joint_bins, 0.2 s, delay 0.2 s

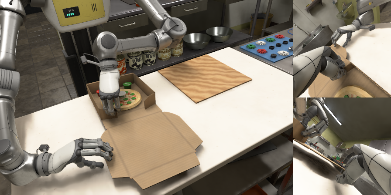R joints 39 28 -14 50 128 -67 -95, 741 -162 49, 29 77 -57, 21 54 82, 47, tips 13 19 134, 25 83 135, 6 83 135, -11 83 131. L joints 52 22 -69 110 22 -83 68, 577 -72 78, 0 0 -100, -93 36 0, 0, tips 17 -43 134, 23 -57 135, 7 -58 135, -11 -52 132. Torso joints 801. Base. Camera 1192 -209 579, -73 34 -60, 47 88 -8

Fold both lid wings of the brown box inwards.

127 127 128 130 127 130 129 117 128 128 128 128 128 128 128 128 128 128 128 128 128 128 128 129 128 127 128 1 128 128 128 128 128 128 128 128 128 128 128 128 128 128 128 128
